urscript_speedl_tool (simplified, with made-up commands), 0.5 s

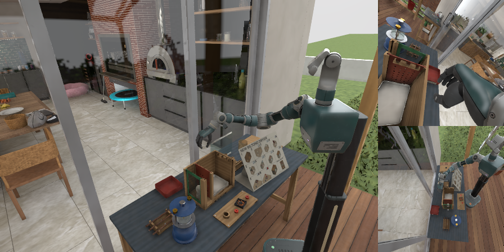R 65 749 1255, -13 99 -8, -91 -15 -40, 30, tips 15 25 124, 21 70 125, 4 69 125, -12 70 122, -28 72 109. Base. Camera 1803, -2 43 90, 100 5 0

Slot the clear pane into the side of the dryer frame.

speedl(in_tool([-0.148, -0.171, -0.022, 0.01, -0.11, 0.64]), a=5)
rq_move(175)
set_thumb([0.000, 0.000, 0.000])
set_index([0.000, 0.000, 0.000])
set_middle([0.000, 0.000, 0.000])
set_ring([0.000, 0.000, 0.000])
set_little([0.000, 0.000, 0.000])
set_base([0.000, 0.000, 0.000])
